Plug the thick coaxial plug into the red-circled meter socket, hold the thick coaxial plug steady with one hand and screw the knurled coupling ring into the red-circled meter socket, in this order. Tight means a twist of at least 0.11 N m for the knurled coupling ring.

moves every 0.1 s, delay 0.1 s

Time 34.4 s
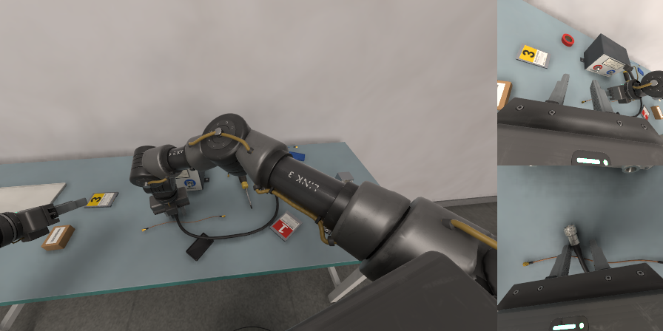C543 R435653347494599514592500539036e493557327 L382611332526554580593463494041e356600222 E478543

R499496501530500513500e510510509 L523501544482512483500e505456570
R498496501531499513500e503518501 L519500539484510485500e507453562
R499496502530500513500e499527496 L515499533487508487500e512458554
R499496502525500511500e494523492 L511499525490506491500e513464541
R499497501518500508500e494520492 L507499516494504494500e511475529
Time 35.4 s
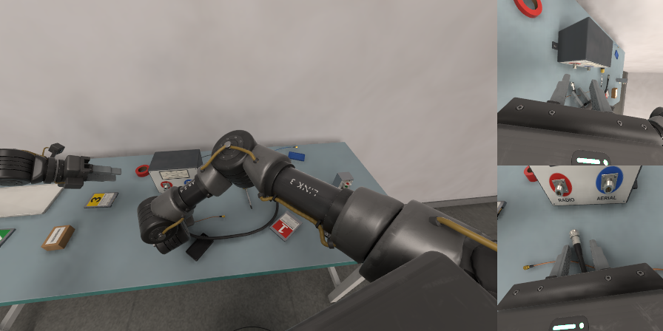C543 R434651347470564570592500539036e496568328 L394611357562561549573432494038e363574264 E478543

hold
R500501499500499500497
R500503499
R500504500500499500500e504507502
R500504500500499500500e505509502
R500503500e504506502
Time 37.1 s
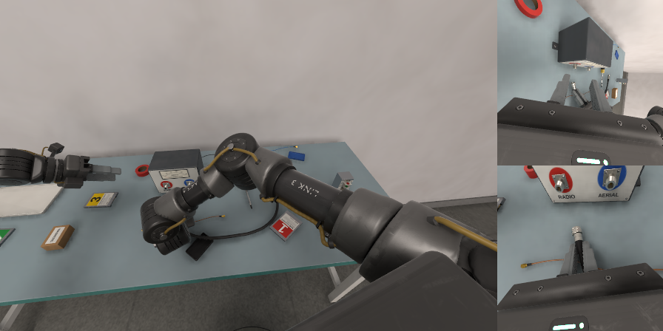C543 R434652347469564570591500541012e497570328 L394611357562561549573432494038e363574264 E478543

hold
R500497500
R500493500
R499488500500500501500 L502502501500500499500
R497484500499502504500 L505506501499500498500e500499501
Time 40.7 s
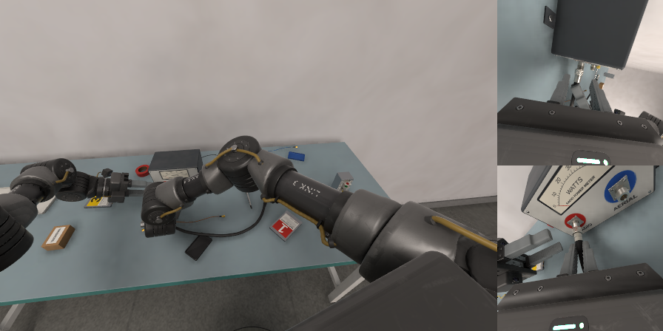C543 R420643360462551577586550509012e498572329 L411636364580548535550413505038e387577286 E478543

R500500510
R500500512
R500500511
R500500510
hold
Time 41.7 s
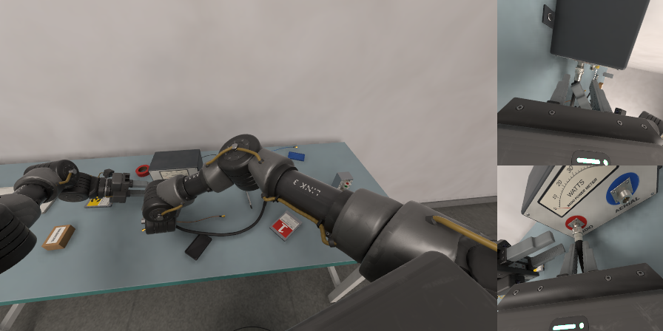C543 R420643362462551577586550509012e498572330 L412637365581547536548413505038e388578287 E478543

L520514511500501493500
L517511509
L511507507501500498500
L507505505
hold
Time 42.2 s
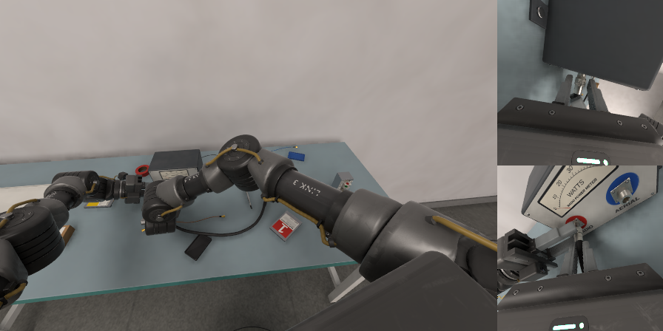C543 R420643361462551577586550509012e498572329 L420642369585540535541409504029e397584290 E478543

hold
hold
L500501501500499500483
hold
hold
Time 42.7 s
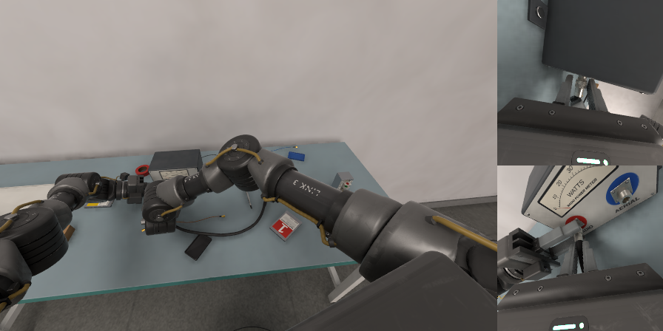C543 R420643361462551577586550509012e498572329 L421643369585539536540409504022e397585290 E478543

hold
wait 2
L499502500499500500490
Le494500497
Le489500495
L499502501499500504500e484496493
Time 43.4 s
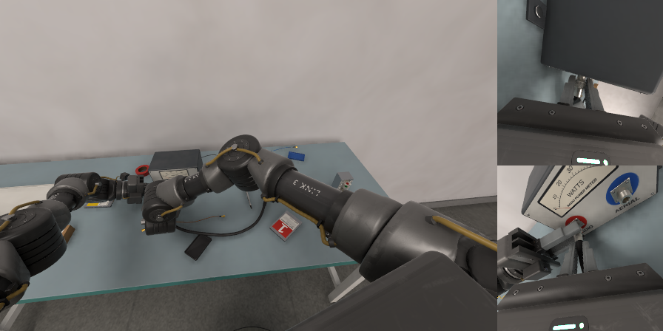C543 R420643361462551577586550510012e498572329 L421643369585539536540408504019e397585289 E478543

L499503501498500513500
L499503501497500524500
L498503500496500532500
L497503500496500535500
L497503500496500536500
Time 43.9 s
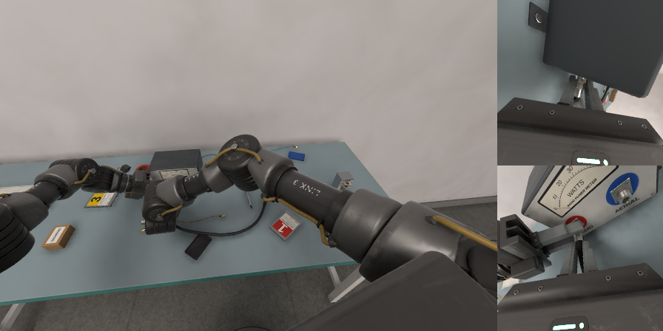C543 R420642362462551577586550509012e498572330 L421643370571561534563423507019e387577287 E478543

L497502500496501537500
L497502500495501537500
L497502500495500536500
L497501500496500536500
L497501500496501535500
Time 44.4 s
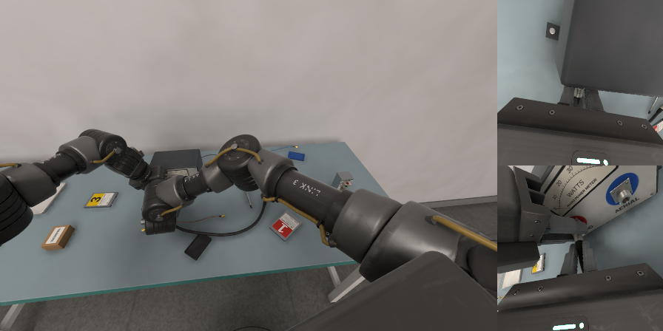C543 R420642361462551577586550509011e498572329 L420644369521594528596475511019e392564292 E478543

L498501500496501533500
L498500500497500527510
L499500500498500516500
hold
hold
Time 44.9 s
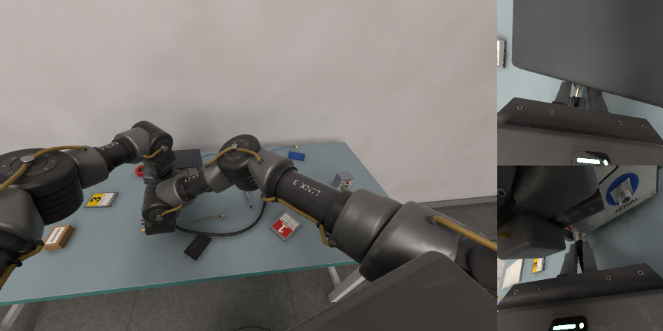C543 R419642361462551577586550510011e498572329 L419644369473594523596525511029e414559301 E478543

L501501501500500495500
L502501501502500484500
L502502501503500472500
L501501500504500461500
L502500500505500456500
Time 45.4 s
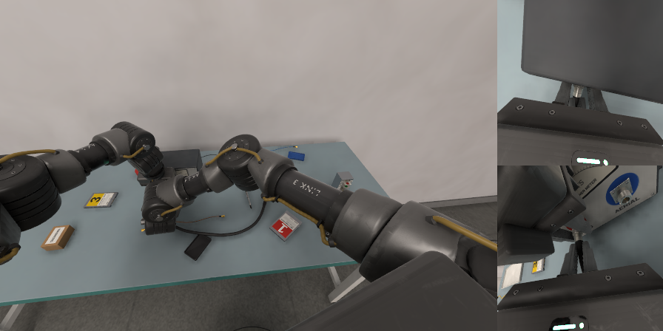C543 R420642361462551577586550510011e498572329 L419644369496597525599501511029e404560298 E478543

L503499501505500453500
L503498501506500453500
L503498501506500453500
L502499501506500454500
L502499502505500458500e525531506
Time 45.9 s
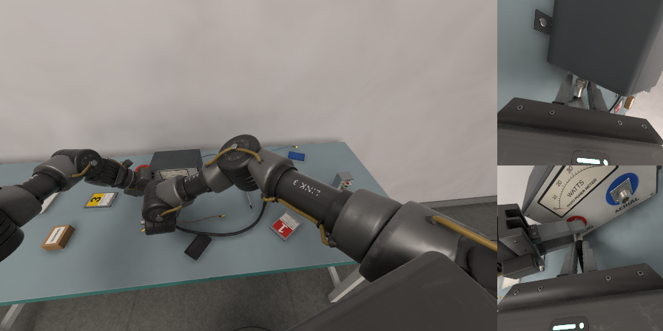C543 R420642361462551578586550509011e498572329 L421643369563570533572431509029e385573286 E478543

L502498502504500466483
L502498500503501480500
hold
L500500500
hold
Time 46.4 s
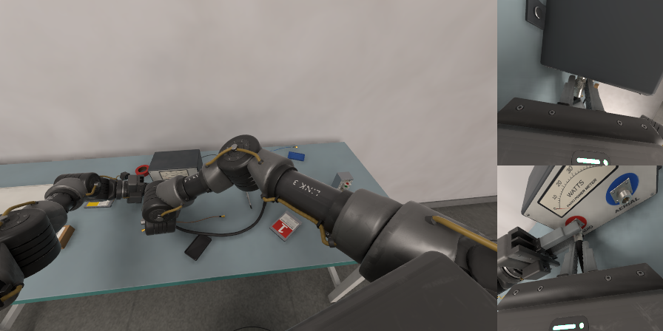C543 R420643361462551577586550509011e498572329 L421643369585540535541409504019e395584288 E478543

hold
L499502500499499503500
L499503501498499512490
L499503500497500523500
L498504500496501531500
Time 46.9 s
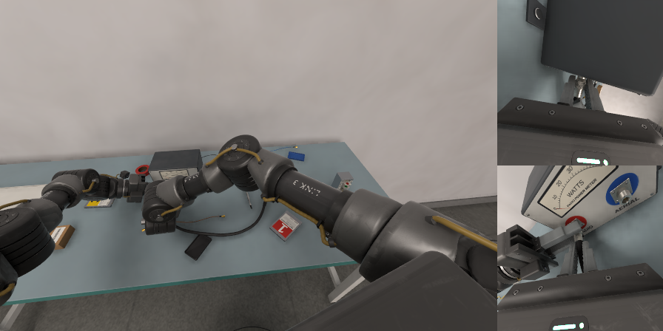C543 R420643362462551577586550509011e498572329 L421643370580548535549413506019e393583288 E478543

L497503499496501535500
L497502499496500537500
L497502499496500537500
L497502499495501536500
L497501499495501536500
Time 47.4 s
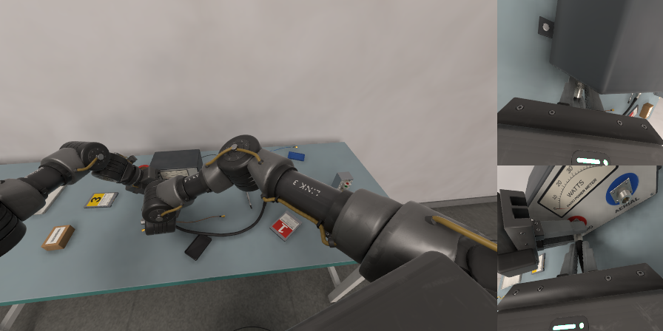C543 R420643361462551577586550509011e498572329 L420644370538587531590457510019e387571288 E478543

L497501499495500537500
L498501499496500536500
L498500499496500533500
L498500499497500526510
R501500503 L499500499498500515500
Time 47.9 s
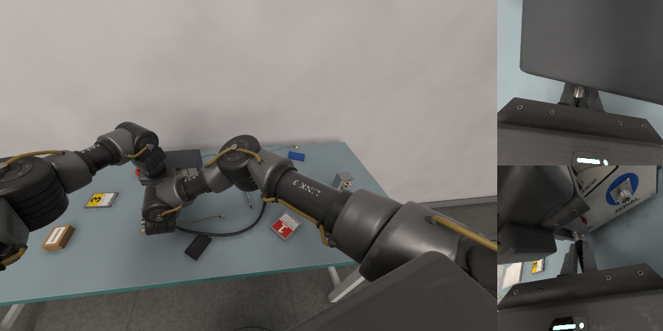C543 R420643361462551577586550509011e498572329 L419644369482595524598516511019e406561299 E478543

hold
hold
L501501500500500495500
L502501501501500484500
L502501501502500472500
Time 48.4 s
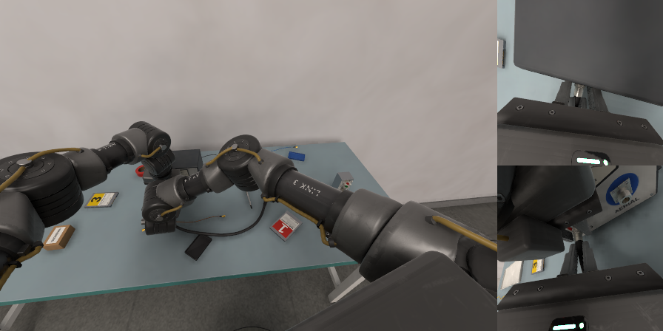C543 R420643361463551577586550509011e498572329 L419644369475594523597523511029e413561301 E478543

L502501500504500461500
L502500500505500456500
L503498501506500454500
L503497502506500453500
L503498502505500454500
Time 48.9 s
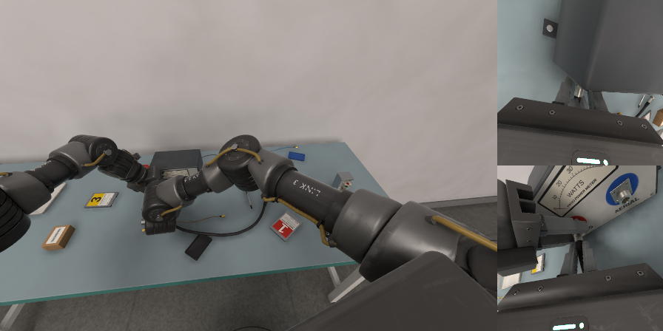C543 R420643361463551578586550509011e498572329 L421644369539587530589457510029e390568290 E478543

L503499501505500456500
L503498501505499459500
L502498501505499465483
L501498500503500479500
L501499499502501491500
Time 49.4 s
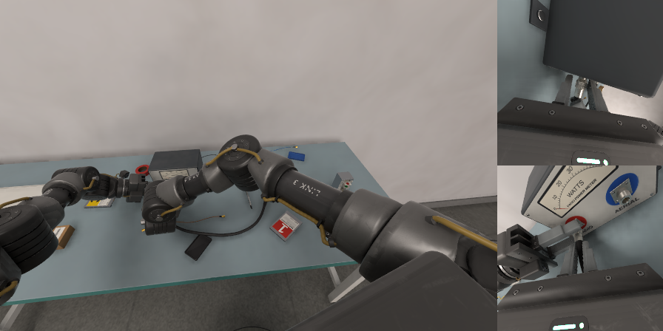C543 R420643361462551577586550509011e498572329 L421643369583543536544410506028e394582289 E478543

hold
hold
hold
L499502500499500503500
L499503501498499512490
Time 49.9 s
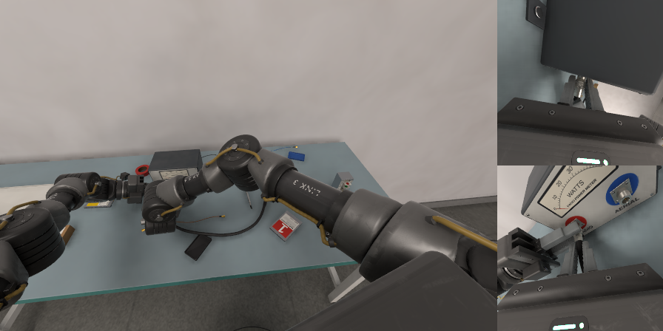C543 R420643361462551577586550509011e498572329 L421643369585539535540409505019e396584289 E478543

L499504501497500522500
L499504500496501529500e477480493
L498504500496501533500
L497503500496500535500
L497502499496500536500
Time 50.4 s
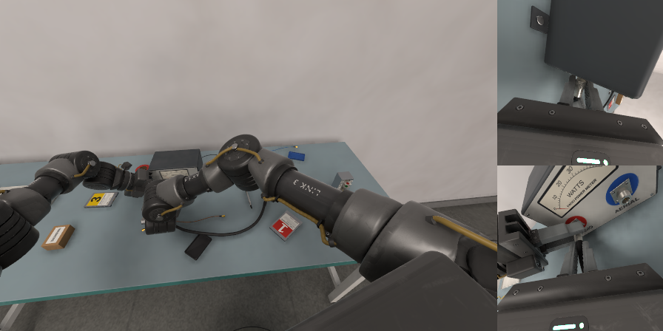C543 R420642362462551577586550509011e498572329 L421643370566568533570429508019e389577288 E478543

L497502499496500536500
L497502500496501536500
L498502500496501537500
L498501500496500536500
L498501500496500534500
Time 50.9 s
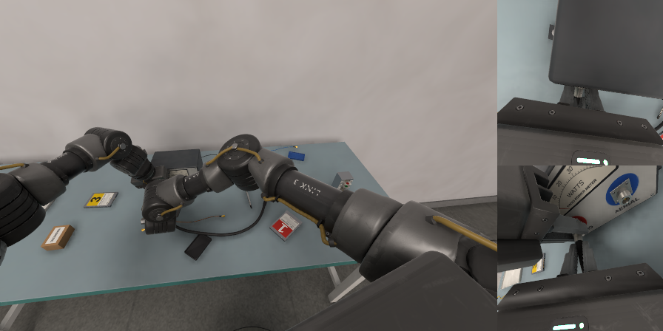C543 R420642361462551577586550509011e498572329 L420644369506596527599490511019e395566293 E478543

L498500500496500529500
L499500500497500519500
hold
hold
hold
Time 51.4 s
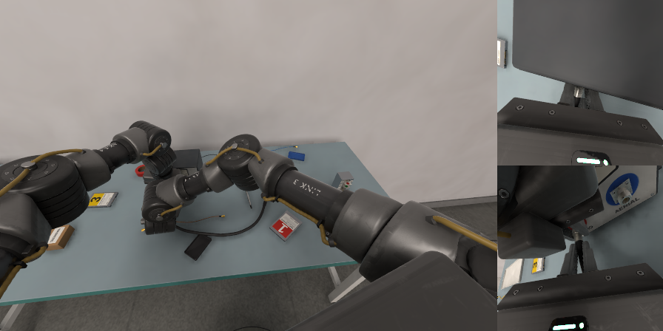C543 R420642361462551577586550509011e498572329 L419644369473594523596525511019e414562301 E478543

L500500500500500500510
hold
hold
hold
hold
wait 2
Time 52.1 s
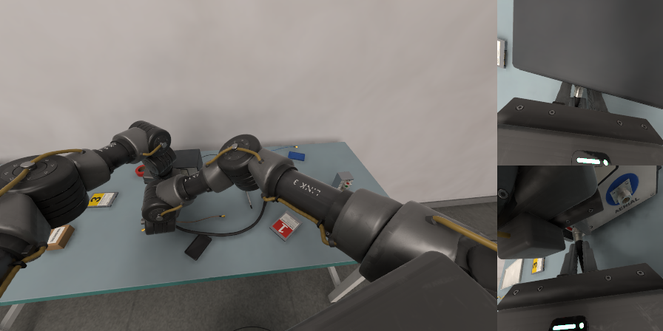C543 R420642361462551577586550509011e498572329 L419644369474594523596524511029e414562301 E478543

hold
L501501500501500494500
L502501500502500482500
L501501500503500469500
L502500500504500459500
L503499500505500455500
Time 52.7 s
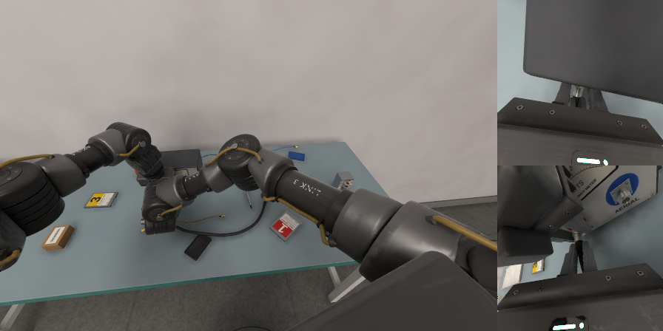C543 R420642361462551577586550509011e498572329 L420644369499597525599498511029e403563297 E478543

L503498501506500453500
L503498502506500455500
L502498501505500456500
L503499501505500458500
L502499502505499461500
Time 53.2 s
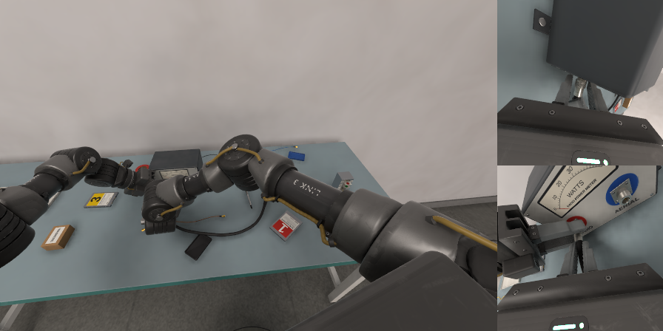C543 R420642361463551578586550509011e498572329 L421643369564569532571430509029e388575287 E478543

L502497502505499467483
L501497500503500480500
L500499498501501491500
hold
L500501500500500502500
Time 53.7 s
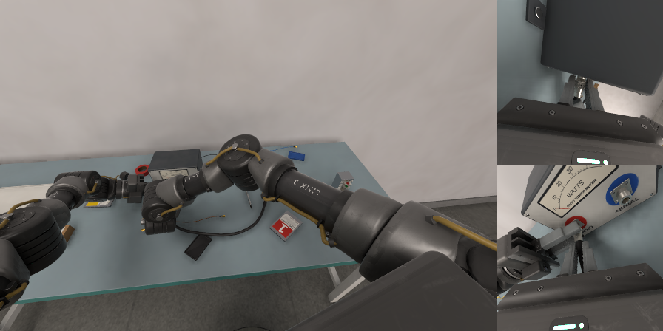C543 R420642361462551577586550509011e498572329 L421642369585539535540409504019e397584289 E478543

L500502501499499512500
L499503501497499521490e494480504
L499504500496500526500
L499503499496501526500
L499503499496501527500e479496489
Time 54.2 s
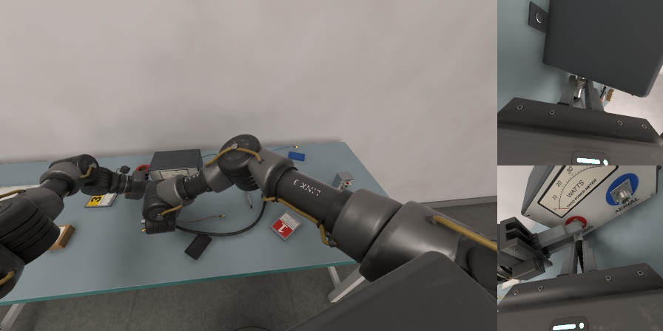C543 R420642362462551577586550509011e498572330 L421643370571561534563423508019e395578291 E478543

L498503499496501531500
L498502499496500535500
L498502499496500537500
L498502499496501537500
L498502499495501537500
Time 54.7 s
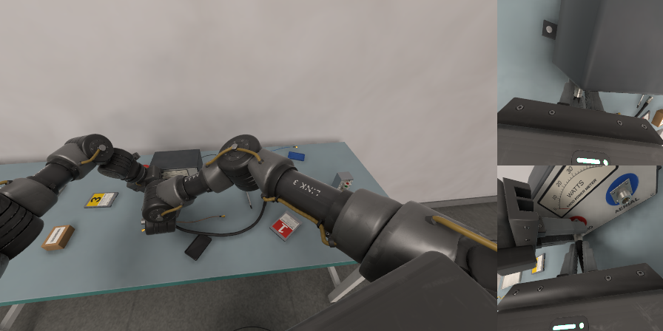C543 R420642361462551577586550509011e498572329 L420644369527592529594469511019e391574289 E478543

L498502499495501536500
L499501499496500533500
L499501499497500526510
L500501499498500515500
L500501499
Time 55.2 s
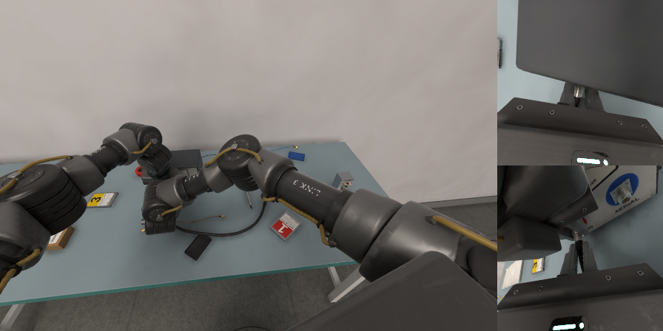C543 R420642361462551577586550509011e498572329 L419644369478595524597520511019e410566299 E478543

hold
L500500501500500496500
L502500501501500485500
L502501500503500472500
L501500500504500461500
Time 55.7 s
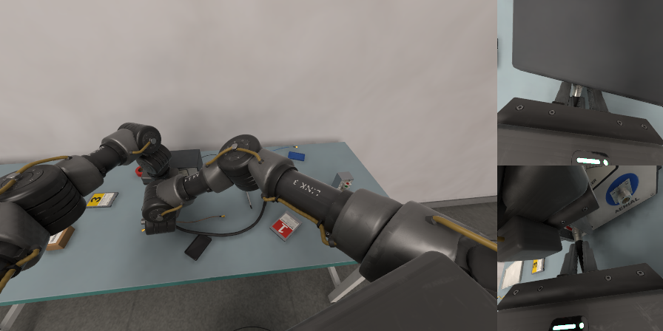C543 R419642361462551577586550509011e498572329 L419644369485596524599513511029e409567299 E478543

L501500500505500456500
L502498501506500454500
L503499501506500455500
L503499501505500461500
L503499501503500467500
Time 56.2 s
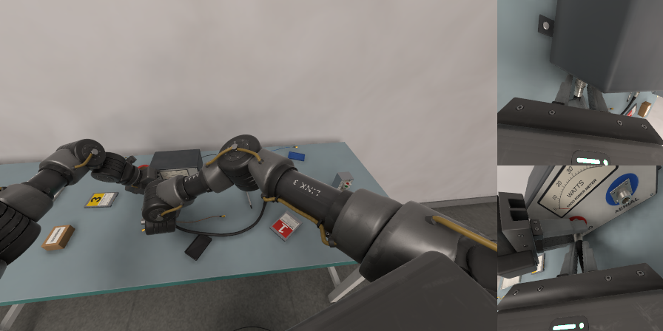C543 R420642361462551577586550509011e498572329 L421644369545584531586451510029e389576288 E478543

L503499502503500470500e524503513
L501498503504499470500
L500498501505499470483
L500498499503500478500
L501500498501501489500
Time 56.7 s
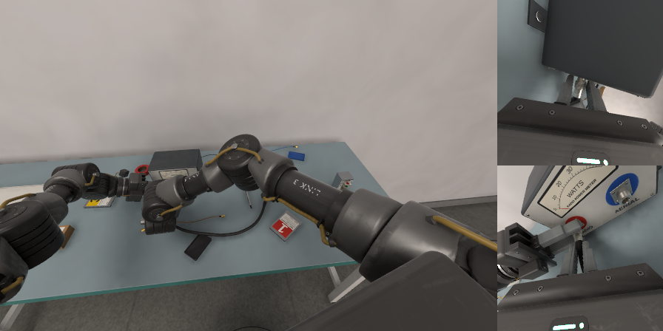C543 R420642361462551577586550509011e498572329 L421642370582544536545411505020e397581290 E478543

hold
hold
hold
L500501499500500500492e491500495
Le486500492
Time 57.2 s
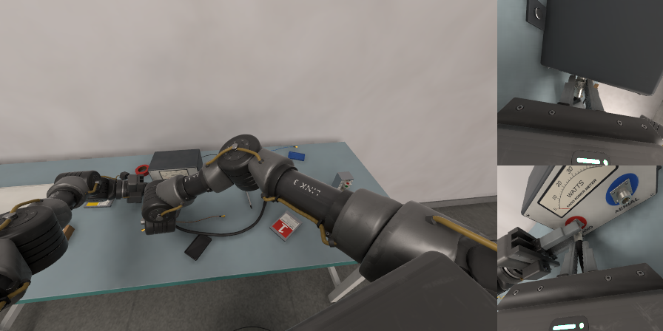C543 R420642361462551577586550509011e498572329 L421642370585539536541409504019e397584290 E478543

L500502499499500505500e480494492
L500502499497500515500
L499503499496500526500
L499503499496500533500
L498503499496501536500
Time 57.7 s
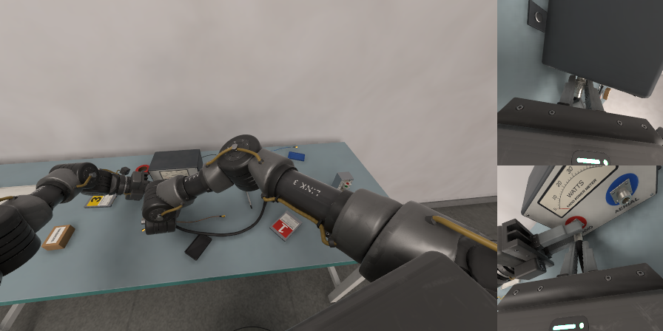C543 R420643362462551577586550509011e498572329 L421643370573559534561421507019e389579287 E478543

L498502499495501537500
L498502499495501538500
L498502499496500537500
L498501499496500536500
L498501499496500536500
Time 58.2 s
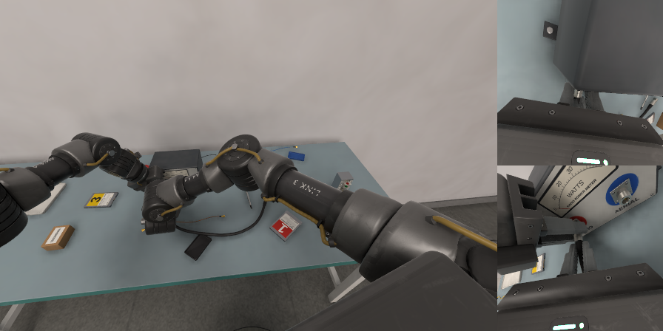C543 R420642361462551577586550509011e498572329 L420644370529591529594467511019e390566290 E478543

L498501499495500535500
L498500499496501532500
L499500499497501524510
hold
L500500499499500503500
